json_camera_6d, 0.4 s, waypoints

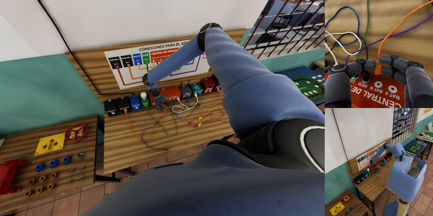R 19 -7 1040, 32 51 80, -91 41 10, 6, tips 0 -17 158, 15 8 160, -15 15 160. Base. Head -20 54. Camera 886, 0 -58 -81
{"arm": {"position": [0.019, -0.007, 1.040], "rotation": [0.272, 0.756, -0.595, -0.907, 0.408, 0.104], "gripper": 0.006, "thumb": [0.000, -0.017, 0.158], "index": [0.015, 0.008, 0.160], "middle": [-0.015, 0.015, 0.160]}, "base": [0.000, 0.000, 0.000], "head": [-0.349, 0.944]}

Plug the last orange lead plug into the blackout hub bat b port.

{"arm": {"position": [0.015, -0.011, 1.055], "rotation": [0.304, 0.750, -0.587, -0.882, 0.455, 0.124], "gripper": 0.000, "thumb": [0.000, -0.009, 0.154], "index": [0.015, 0.000, 0.156], "middle": [-0.015, 0.007, 0.156]}, "base": [0.000, 0.000, -0.001], "head": [-0.349, 0.943]}
